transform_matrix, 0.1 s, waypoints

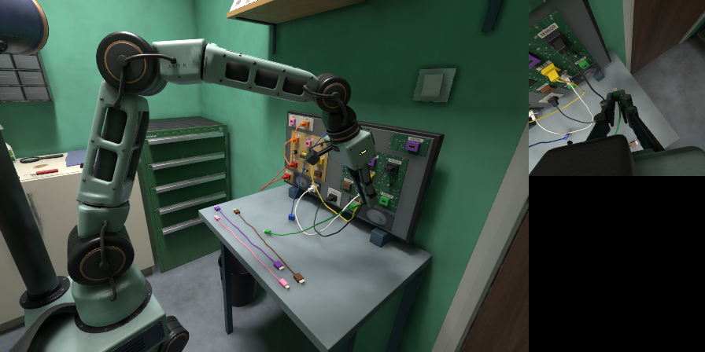R 545 -310 225, 44 -23 -86, -47 -88 0, 12. Base. Camera -14 -516 488, 65 67 -37, 72 -69 2
matrix: 0.762 -0.471 0.445 0.545 -0.409 -0.882 -0.234 -0.310 0.502 -0.003 -0.865 0.225; gripper: 0.012
base: 0.000 0.000 0.000

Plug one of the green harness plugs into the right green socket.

matrix: 0.835 -0.263 0.484 0.583 -0.228 -0.965 -0.130 -0.296 0.501 -0.002 -0.865 0.236; gripper: 0.001
base: 0.000 0.000 -0.001
